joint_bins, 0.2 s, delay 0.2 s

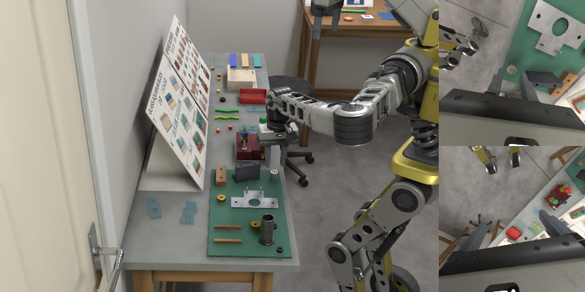R joints 132 7 -91 84 -49 98 -101, 339 36 363, 0 0 -100, 0 100 0, 110. L joints 67 103 -79 129 87 -79 -17, 269 405 73, 0 0 -100, 70 71 0, 34. Torso joints 415. Camera -366 1484 889, 53 -67 -52, -78 -62 1

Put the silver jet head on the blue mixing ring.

128 128 128 128 128 128 128 255 127 127 127 128 127 129 129 79 128
